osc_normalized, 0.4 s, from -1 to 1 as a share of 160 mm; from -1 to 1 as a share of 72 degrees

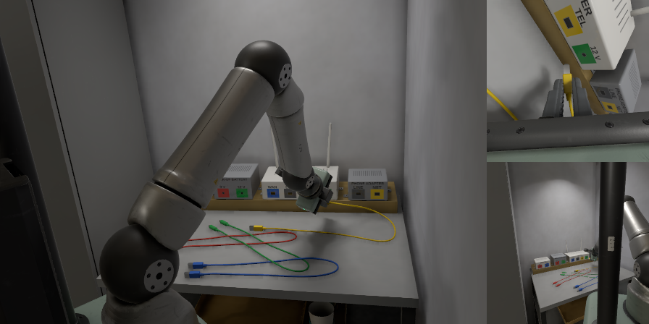R 672 237 72, 70 32 -64, 67 4 75, 11. Base. Camera -162 -590 621, 54 77 -34, 80 -60 -10

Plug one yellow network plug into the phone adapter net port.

[0.324, -0.397, 0.056, -0.052, -0.291, -0.309, 1.00, 0.000, 0.000, 0.000]
